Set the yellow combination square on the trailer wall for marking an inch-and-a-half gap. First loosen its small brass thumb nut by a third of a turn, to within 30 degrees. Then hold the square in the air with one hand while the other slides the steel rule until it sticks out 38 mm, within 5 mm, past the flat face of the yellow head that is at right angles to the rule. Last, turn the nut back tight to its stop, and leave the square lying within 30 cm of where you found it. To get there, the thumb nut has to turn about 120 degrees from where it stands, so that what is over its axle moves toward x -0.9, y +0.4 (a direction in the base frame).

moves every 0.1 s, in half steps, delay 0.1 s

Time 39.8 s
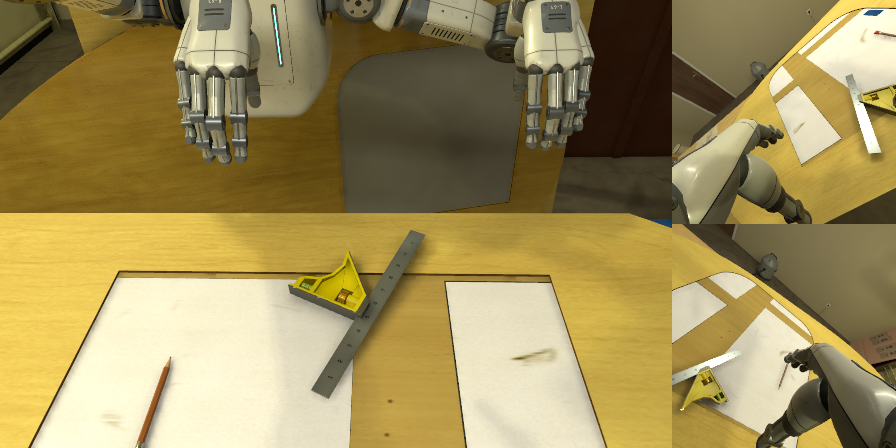C542 R473576379500600500494500400096t515488623i521606624m504606625r487607622l472604602e408540417 L562590401500600500505500600096t515512623i521394624m504394625r487393622l472396602e573590469

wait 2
Ri501500500r500489501l500498501
Ri502500500m501500500r500458494l502476507
Ri502500500m502500500r502437467l506446496
Rm502500500r503450448l507439468
Rl505462455
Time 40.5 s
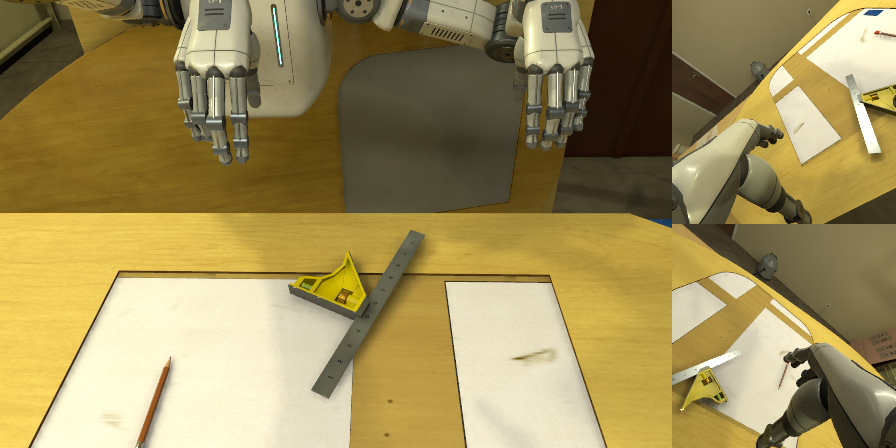C542 R473576379500600500494500400096t515488623i523605624m505606625r488549602l476562605e408540417 L562590401500600500505500600096t515512623i521394624m504394625r487393622l472396602e573590469

Rl501489465
Rl500501487
Rr500501495l501500495
Rl501501496 L500500500t507496501i500497499m500499500
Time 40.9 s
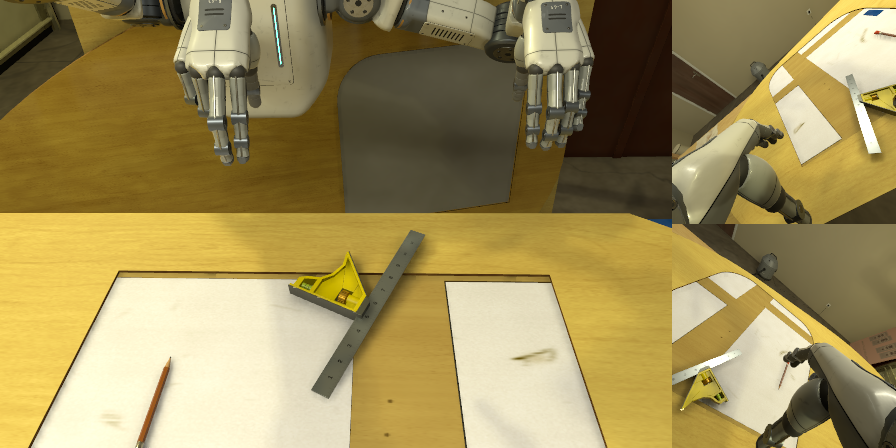C542 R473576379500600500494500400096t515488623i523606624m506606625r490539570l478538563e408540417 L562590401500600500505500600096t515512623i521394624m504394625r487393622l472396602e573590469

Rr500500498l501500498 Lt537474501i501491496m500491499r500496499
Rr500500499l500501499 Lt557443487i503475486m500478495r499487495l497496497
Lt549419467i505470479m500461483r497472485l494491493
Lt510413453i504473478m500465479r496470480l490484486
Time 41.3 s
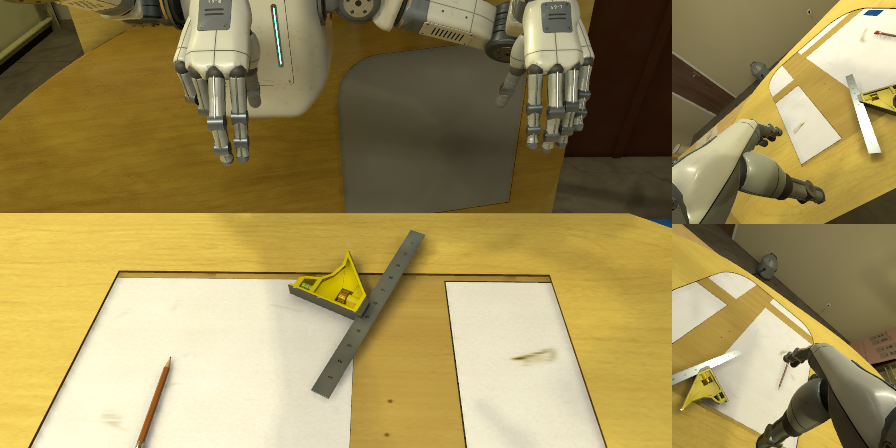C542 R473576379500600500494500400096t515488623i523606624m506606625r490540567l479539560e408540417 L562590401500600500505500600081t565474619i523378616m504377622r487384618l471394602e573590469

Lt486439464l491484485
Li501495495m501492492r498491492l494492492
Lt488492497i499500500m500499499
Lt495506506i493523517m499521515r500511509l499501501
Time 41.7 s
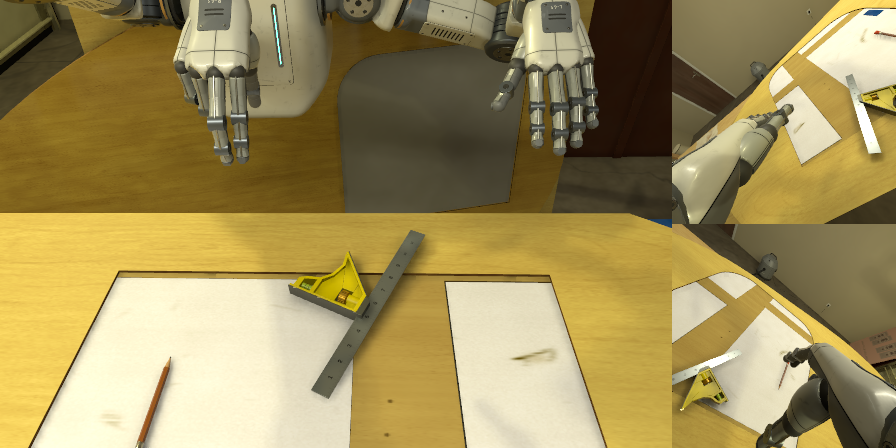C542 R473576379500600500494500400096t515488623i523606624m506606625r490540566l479539560e408540417 L562590401500600500505500600029t560399576i526362603m504348603r483357600l461381591e573590469

Lt492521512i490557525m499575519r502551521l502524513
Lt483535511i494578518m502601484r505590499l511563507
Lt471543500i498560505m503578454r506584459l515575477
Lt473536495m503533455r506547447l511550456
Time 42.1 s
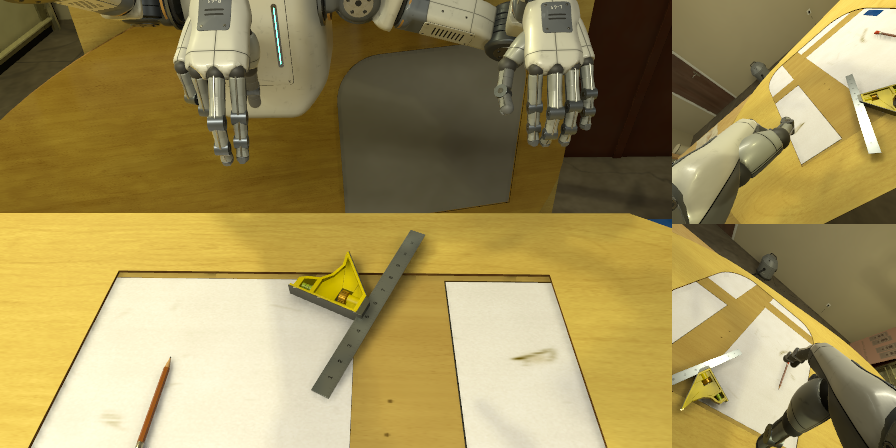C542 R473576379500600500494500400096t515488623i523606624m506606625r490540566l479539560e408540417 L562590401500600500505500600000t546425589i516430629m504442608r486433613l469429604e573590469

Lt483521494
Lt491510496i500505499m500501494l503501485
Rt500501500i500499500m500499500 Lt497502497i501505499r500500497l501500496
R503512500498502496500t500512501i500485501m500488500 L487506494495506503500t498502499i500503499
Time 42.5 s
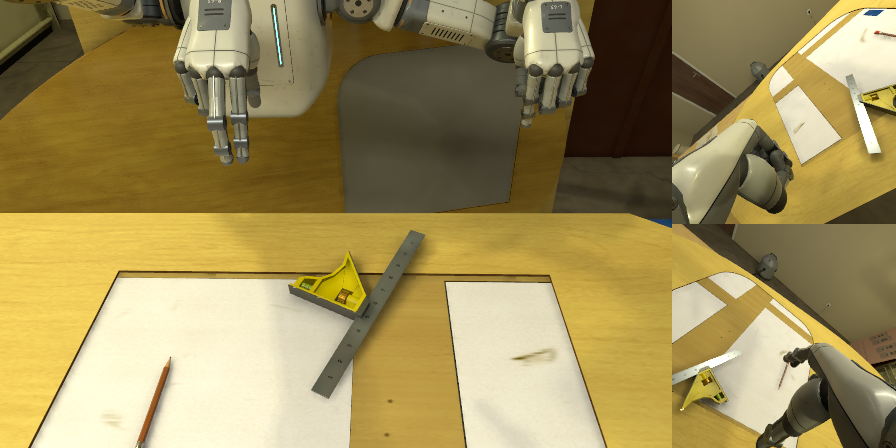C542 R473576379500600500494500400096t515488623i523605624m506606625r490540566l479539560e408540417 L562590401500600500505500600000t523454582i517449626m506457575r490460567l477462561e573590469

R508530496498506490500 L465516486484516507500t499501499i500503499
R512550495499510486500t500514501i501487500m500488500 L440526476477522509500t498501499
R518564494497510485500t500511500i501489500m500488500 L423534467475524511500i500501500
R521570494496510486500t500512500i500495500m500488500 L416540464477524512500
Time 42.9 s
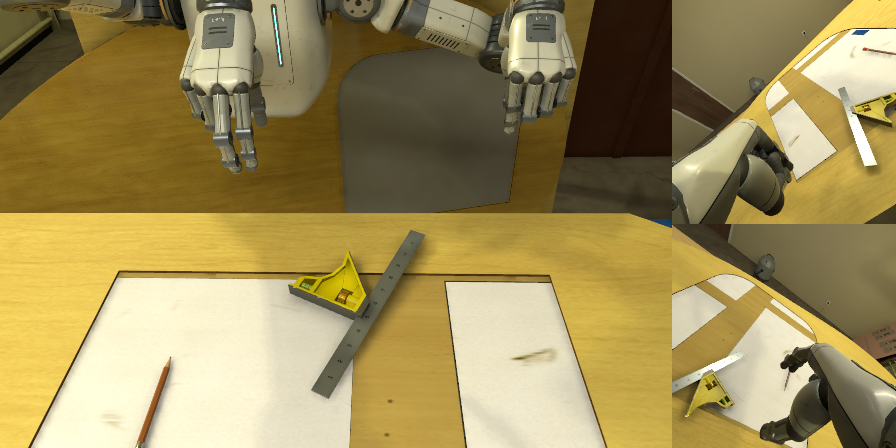C542 R475584378508600498489499401073t515502625i524589625m506593625r490540566l479539560e407546415 L552594396495599488517513598000t521455581i517452625m506457574r490460566l477461560e569599470

R521574494497510485500t500505500i500495500m500494500 L413542461477526512500
R519574493496510483500t500504500i500496500m500495500 L413544461477524512500
R519576493496510483500t500504500i500497500m500498500l500500499 L413546461474524512500
R518572494497510485500t501518498i499492499m500491498r500500498l500500498 L417546462474524512500
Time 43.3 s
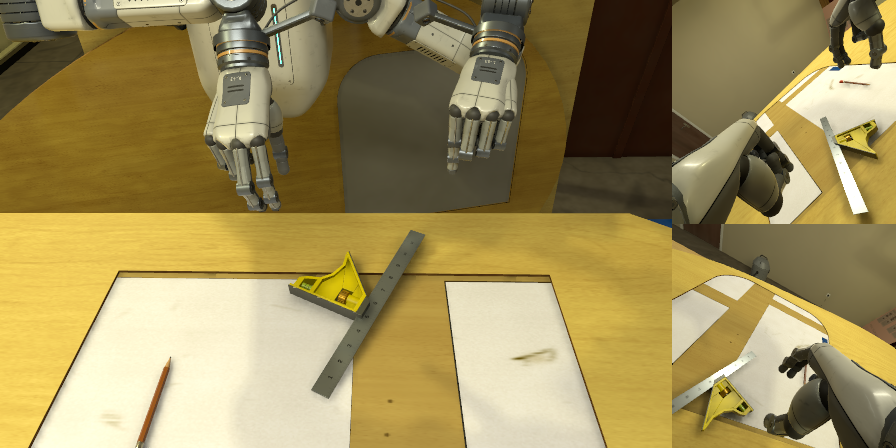C542 R480600376519598494481497402056t515511624i524581625m506583625r490540566l479539560e407555412 L533603387483595474533531589000t521455580i517453624m506457574r490460566l478461560e563609470

R518576494497510485500t500505500i500496500m500497500r500500499l500500499 L416550461474524512500
R515576494497510485500t500497500i500501500m500501500r500500501l500500501 L416554461475524511500
R514574496496510486500r500500501l500500501 L421556463475524511500
R513572497494510485500 L429560467474524512500
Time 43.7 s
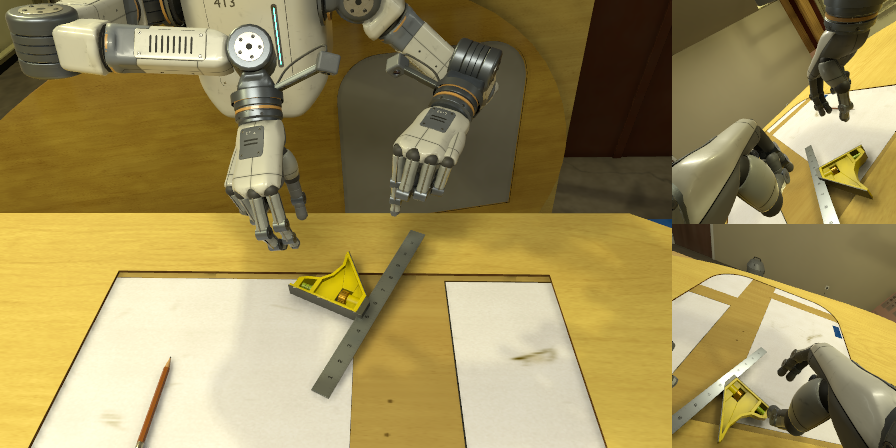C542 R484616375529595490474498404048t515516624i524579625m506580625r490540566l479539559e409565410 L514614378470587461545549575000t521455580i517453624m506457574r490460566l478461560e554619469

R510564498496510483500 L443560471475524511500
R505550497496508486500 L463554479480522509500
R501538498498508490500 L479546488482518509500
R500520500499506494500 L491528495488510505500
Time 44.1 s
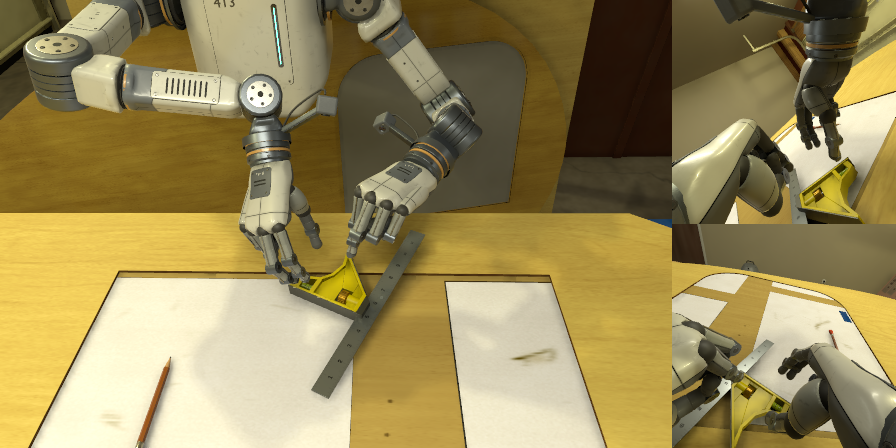C542 R486629374538591485467498406052t515513624i524580625m506581625r490540566l479539560e409574410 L502625373456577454552564557000t521455580i517453624m506457574r490460566l478461560e546626469

L497514500
hold
L500500500500500500500
L501500498
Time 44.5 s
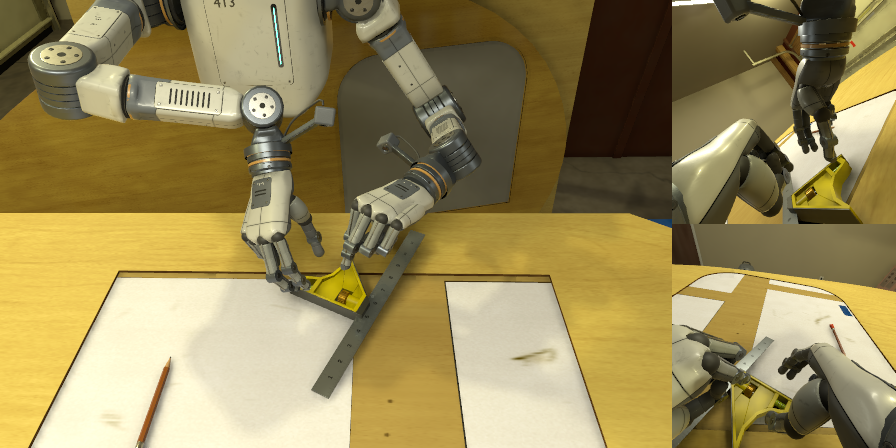C542 R486631374540590484465499406052t515513624i524580625m506581625r490540566l479539560e409575410 L501628372453574452552567553000t521455580i517453624m506457574r490460566l478461560e545627469

hold
hold
R498512499
R497530500501500498500
R497540500
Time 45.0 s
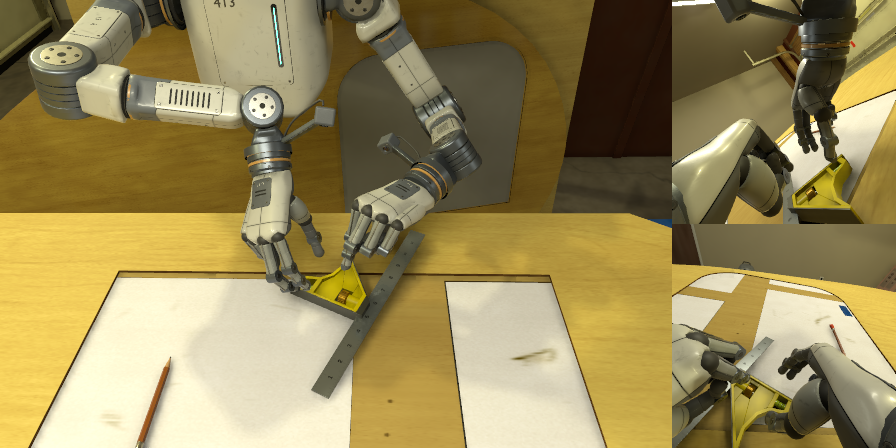C542 R486632374540590484465499406052t515513624i524580625m506581625r490540566l479539560e409576410 L501628372453574452552567553000t521455580i517453624m506457574r490460566l478461560e545627469

R497540500503500500500
R500532500503500500500
R500524500503502500500
R500514500
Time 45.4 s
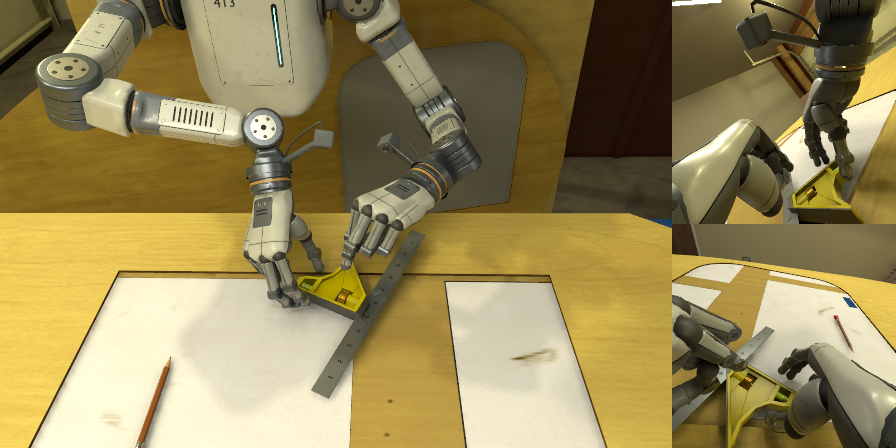C542 R486640374540590486465501406052t515513624i524580625m506581625r490540566l479539560e410580410 L501628372453574452552567553000t521455580i517453624m506457574r490460566l478461560e545627469

R500506500
hold
Rt500502500i500499500m500499500
Rt500506500i500495500m500496500
R500500500
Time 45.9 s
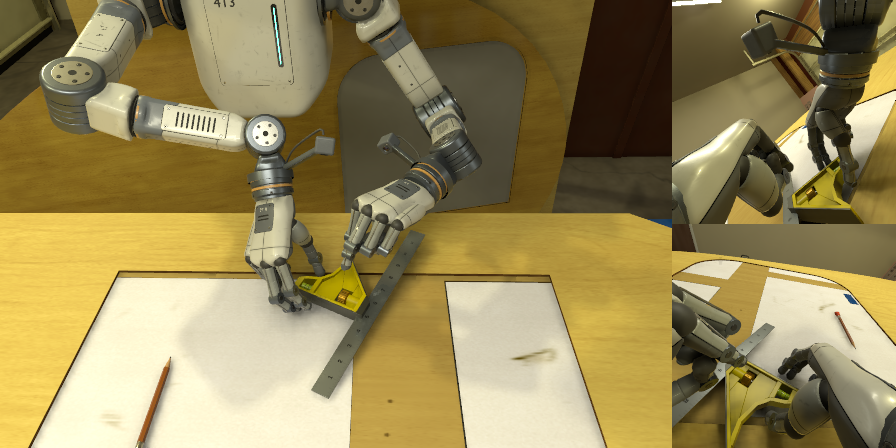C542 R486641374540591486465501406051t515514624i524580625m506581625r490540566l479539560e410581410 L501628372453574452552567553000t521455580i517453624m506457574r490460566l478461560e545627469

Rt500505500i500495500m500496500
Rt500504500i500495500m500496500
Rm500496500
Rt500503500i500496500m500496500
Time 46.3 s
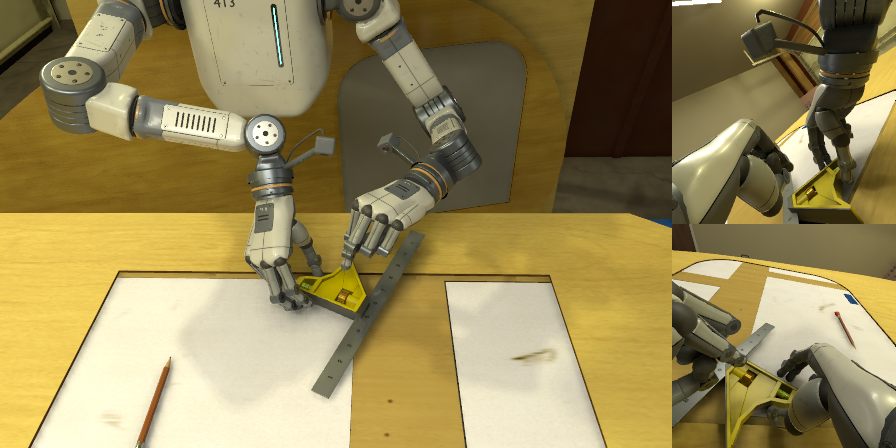C542 R486641375540591486465501406039t515520624i524573625m506576625r490540566l479539560e410581410 L501628372453574452552567553000t521455580i517453624m506457574r490460566l478461560e545627469

Rt500504500i500496500m500496500
Ri500496500m500496500
Rt500504500i500498500m500496501
Rt500501500i500501500m500496501
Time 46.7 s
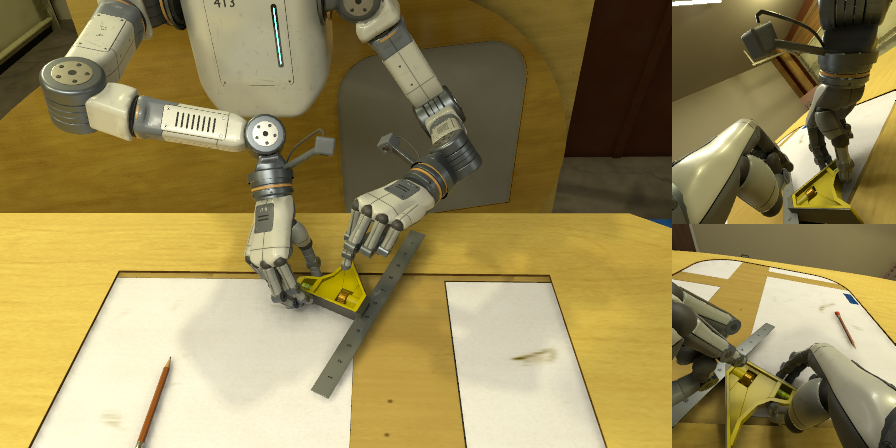C542 R486641374540591486465501406031t515524624i524569625m506570625r490540566l479539560e410581410 L501628372453574452552567553000t521455580i517453624m506457574r490460566l478461560e545627469

Rt500499500m500496500
Rm500495500
Rm500495500
Rt500502500i500499500m500499500
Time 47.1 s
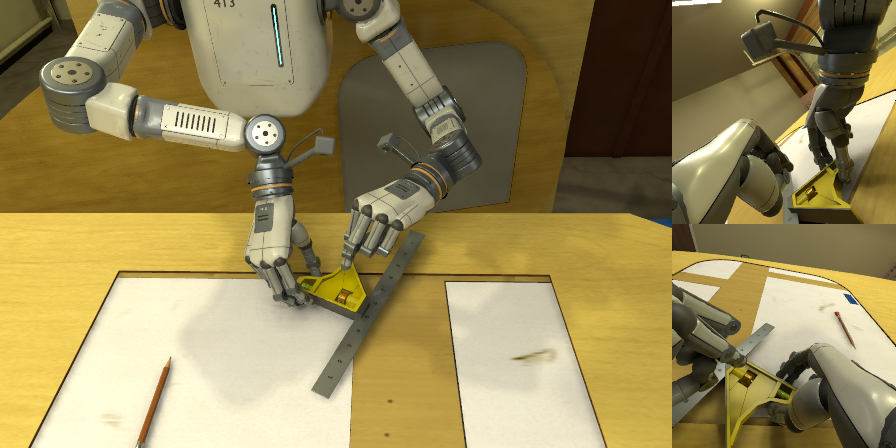C542 R486641374540591486465501406030t515523625i524570625m506566626r490540566l479539560e410581410 L501628372453574452552567553000t521455580i517453624m506457574r490460566l478461560e545627469

Rt501521495i499490498m499492496r500500498l500500498
Rt504538486i498482495m499484492r500500497l501500497
Rt504539483i498481494m499482491r500500497
Rt503531488i498485495m500485493r500500497l501501497
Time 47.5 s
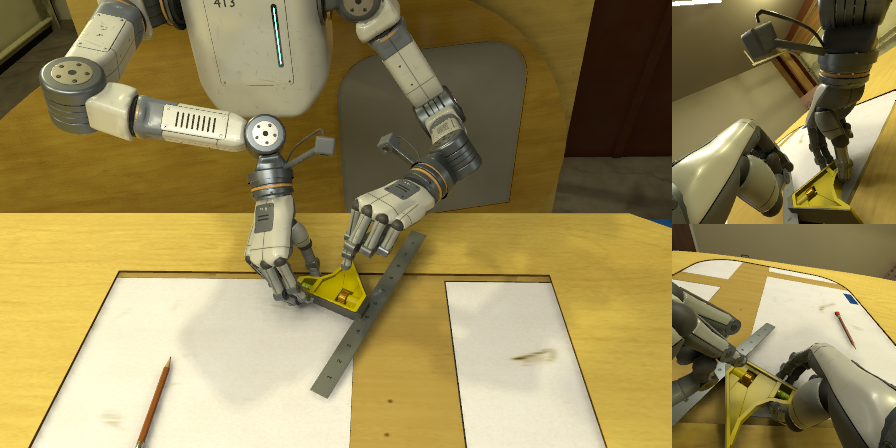C542 R486641375540591486465501406024t515527624i524568625m506565625r490540564l479539557e410581410 L501628372453574452552567553000t521455580i517453624m506457574r490460566l478461560e545627469

R500502500r500500497
R500506500r500500497l500500498
R500510500r500500497l500500498
R500514500t503532487i498484495m499484493l500500498
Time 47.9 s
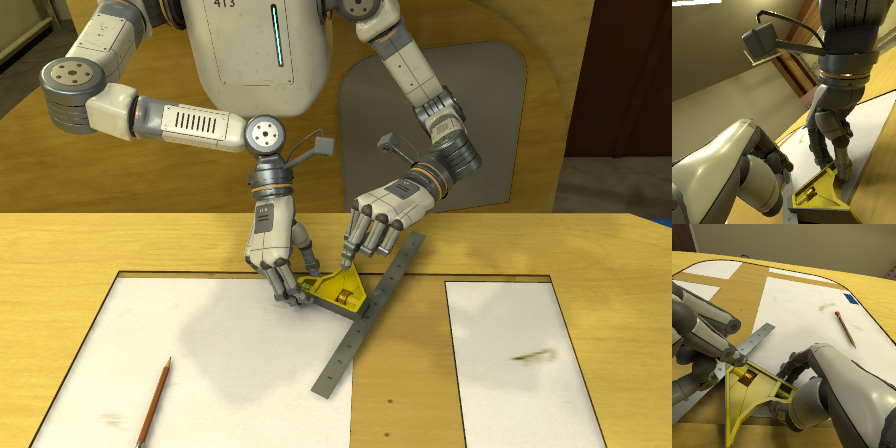C542 R486641374540590485465501406024t515527624i523568625m507565625r491540560l479540554e410581411 L501628372453574452552567553000t521455580i517453624m506457574r490460566l478461560e545627469

R500514500t504536484i498482494m498482492r500501497l500501498
Rt505540481i498480493m498480491l500501498
Rt505542479i498478492m498479490
Rr499501499l500501499
hold
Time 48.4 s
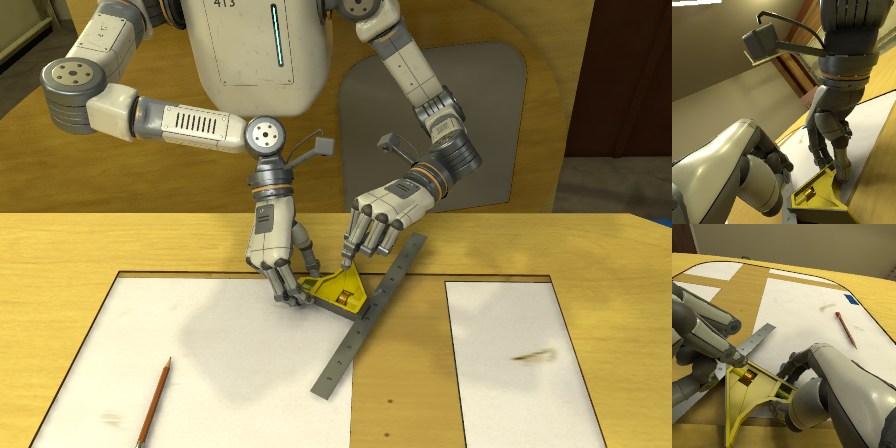C542 R486641374541590485465500406024t516527624i524568625m504564624r491541557l478541552e410581411 L501628372453574452552567553000t521455580i517453624m506457574r490460566l478461560e545627469

L497512495
Rm502481491r500502499 L493528489502502501500
L492540485503504503500
L491542482
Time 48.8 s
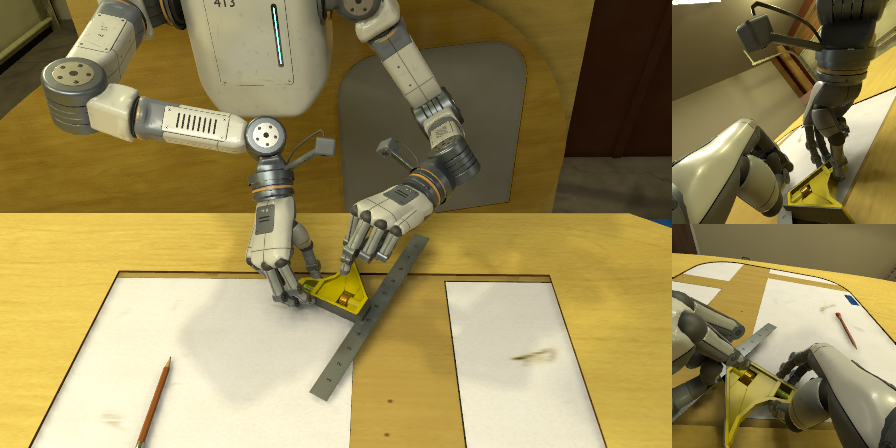C542 R486642374540590485465500406023t517527624i524568625m505564624r490542556l478542551e410581411 L501632371452574453552567553000t521455580i517453624m506457574r490460566l478461560e543628468

L494538485502502501500
Rt501542479m499481492 L498530493
R500512503 L502524501
L506522508
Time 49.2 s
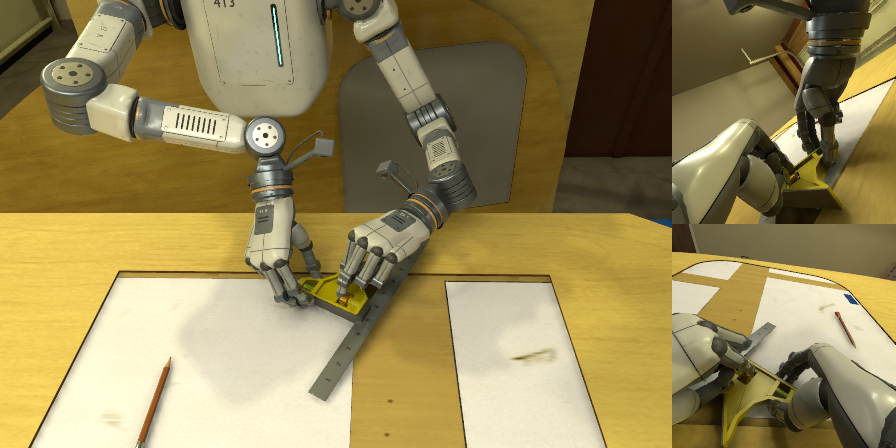C542 R486642374540590485464500407023t518527624i525568625m508564624r490543556l478542551e410581411 L499639369450574455552567553000t521455580i517452624m506457574r490460566l478461560e540630466

L506520508
L503518505
Lt500502501i501505499
Li501506498
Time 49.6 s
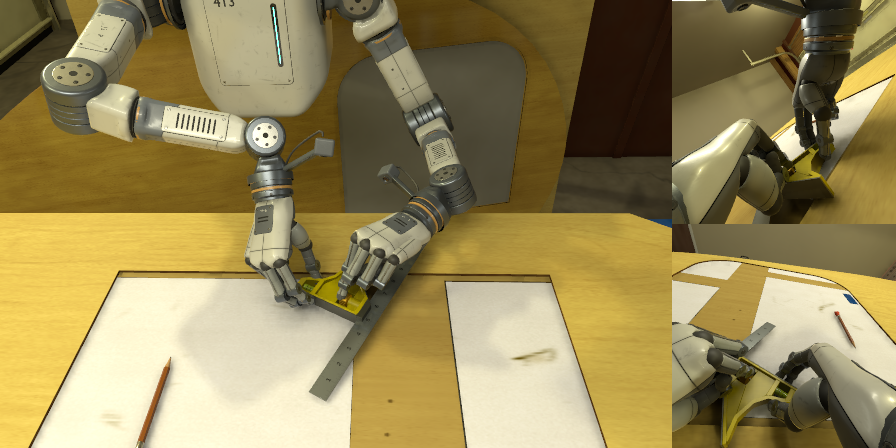C542 R486642374540590485464500407023t518527624i525567625m508564624r490543556l478542551e410581411 L500640370450574454552568552000t521454579i516447626m506457574r490460566l478461560e540630468

hold
L502516501501502498500t500503502i501505499
L505516504501504498500i501506498
L506518505t500504502i501507498
L508518506i501509497
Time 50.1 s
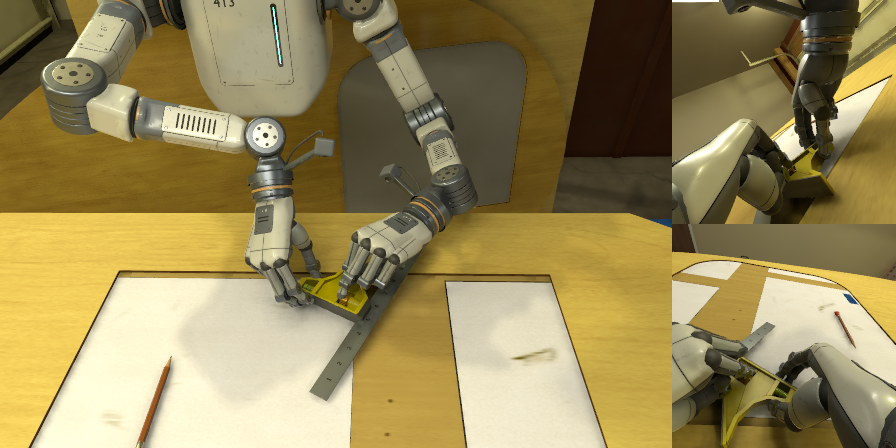C542 R486642374540590485464500407023t518527624i525567625m508564624r490543556l478542551e410581411 L500640370450573455553568551000t521454579i517448626m506457574r490460566l478461560e540630467

L508518509
L509520511t500505502i502511497
L507520511
L505520507i502512496
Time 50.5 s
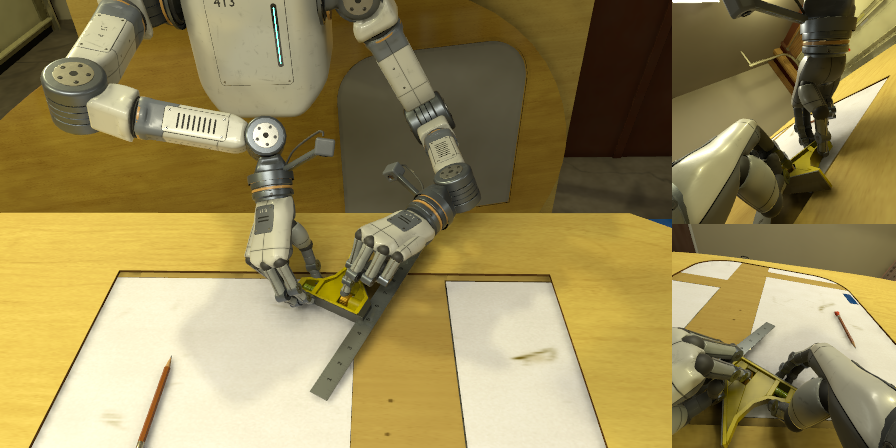C542 R486642374540590485464500407023t518528624i525568625m508564624r490543556l478542551e410581411 L502640372449573455553568551000t521458581i517449625m506457574r490460566l478461560e540630469

L503518505t500499500i501511496
L505518507t500498499
Li502510496
Rt500542479m497482492 L502514501
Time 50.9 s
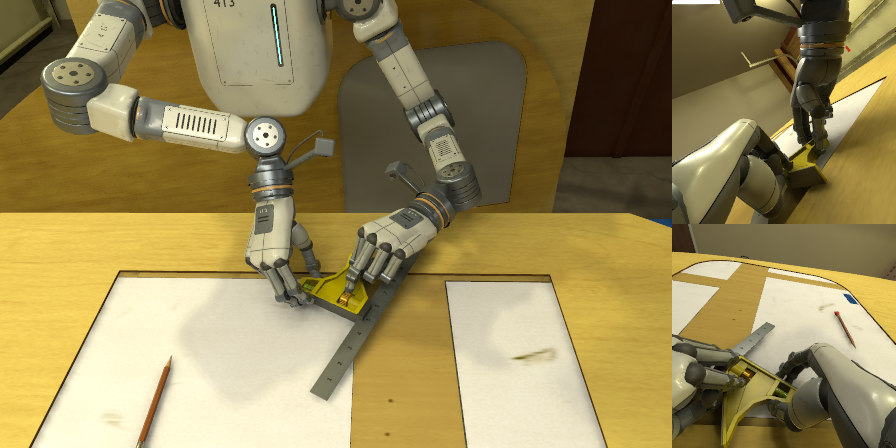C542 R486642374540590485464500407023t518527624i525567625m508564624r490543556l478542551e410581411 L502640373449573454553568551000t521457581i517451625m506457574r490460566l478461560e540630470

L502504501
L500486500504502498500i502511496
L497476495
L490476484
